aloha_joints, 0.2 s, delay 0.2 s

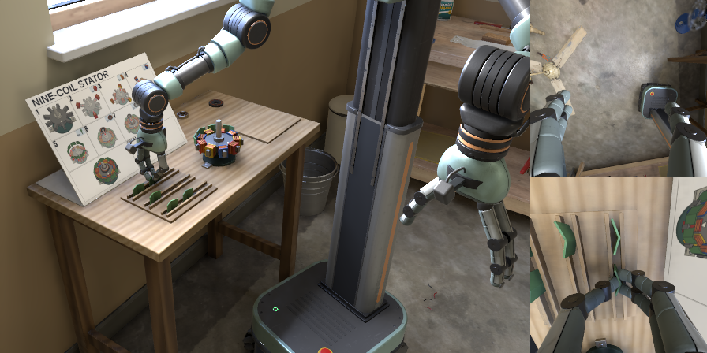R joints 12 6 59 3 -69 72, 457 -309 41, 1 -6 -100, 27 -96 6, 0, tips 0 -8 146, 12 7 146, -12 7 147. L joints 18 55 85 54 -105 86, 464 547 375, 0 0 -100, 0 -100 0, 126, tips 0 75 145, 12 -74 147, -12 -74 147. Torso joints 945. Base. Camera 1031 795 835, -56 -63 -54, -76 65 4
[0.311, 0.956, 1.483, 0.936, -1.831, 1.497, 1.00, 0.000, 0.075, 0.145, 0.012, -0.074, 0.147, -0.012, -0.074, 0.147, 0.205, 0.113, 1.023, 0.053, -1.211, 1.251, 0.00, 0.000, -0.008, 0.146, 0.012, 0.007, 0.146, -0.012, 0.007, 0.147, 0.945, 0.000, 0.000, 0.000]

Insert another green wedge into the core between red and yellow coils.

[0.309, 0.958, 1.485, 0.939, -1.830, 1.498, 1.00, 0.000, 0.075, 0.145, 0.012, -0.074, 0.147, -0.012, -0.074, 0.147, 0.152, 0.123, 1.173, 0.062, -1.308, 1.215, 0.00, 0.000, 0.007, 0.138, 0.012, -0.003, 0.141, -0.012, -0.004, 0.141, 0.945, 0.000, 0.000, 0.000]
